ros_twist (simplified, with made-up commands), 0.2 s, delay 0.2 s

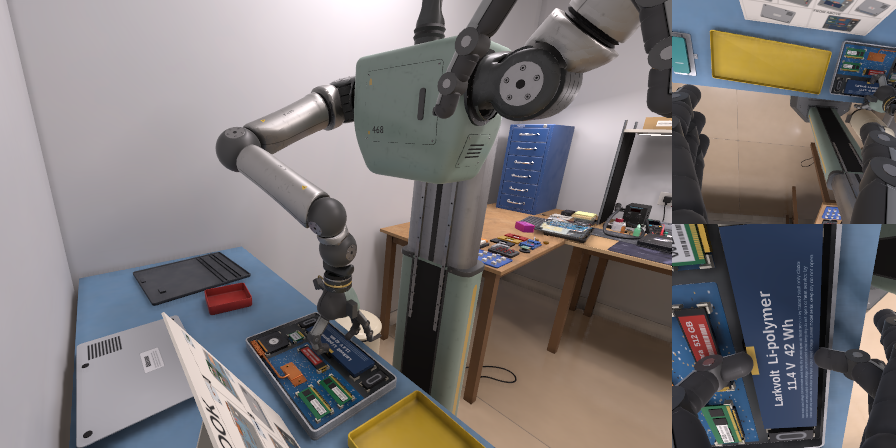R 299 16 24, -3 0 -100, -100 4 3, 47, tips 0 -33 131, 23 78 145, 0 31 132, -23 79 145. L 412 364 513, 0 0 -100, 0 -100 0, 126, tips 0 76 145, 23 -74 147, 0 -74 147, -23 -74 147. Base. Camera 690 464 482, -62 -73 -28, -77 64 3

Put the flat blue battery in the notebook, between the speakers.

right_twist: {linear: {x: 0.000, y: 0.002, z: -0.006}, angular: {x: 0.00, y: 0.00, z: 0.00}}
right_gripper: {position: 0.032}
right_thumb: {thumb_x: 0.000, thumb_y: -0.075, thumb_z: 0.037}
right_index: {index_x: 0.000, index_y: 0.000, index_z: 0.000}
right_middle: {middle_x: 0.000, middle_y: 0.110, middle_z: 0.060}
right_ring: {ring_x: 0.000, ring_y: 0.000, ring_z: 0.000}
left_twist: {linear: {x: 0.000, y: 0.000, z: 0.000}, angular: {x: 0.00, y: 0.00, z: 0.00}}
left_gripper: {position: 0.126}
left_thumb: {thumb_x: 0.000, thumb_y: 0.000, thumb_z: 0.000}
left_index: {index_x: 0.000, index_y: 0.000, index_z: 0.000}
left_middle: {middle_x: 0.000, middle_y: 0.000, middle_z: 0.000}
left_ring: {ring_x: 0.000, ring_y: 0.000, ring_z: 0.000}
cmd_vel: {linear: {x: 0.000, y: 0.000}, angular: {z: 0.00}}
